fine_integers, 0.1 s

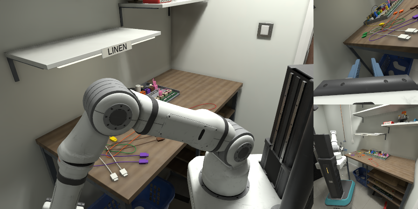R 582 24 41, 22 -92 -32, -92 -9 -38, 31. Base. Camera 269 553 651, 1 -88 -47, -100 1 -4
58208,2406,4094,14138,-16874,14085,3071,0,0,0

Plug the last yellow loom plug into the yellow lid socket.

57310,-1558,4443,10704,-19122,12289,3071,-2,0,0
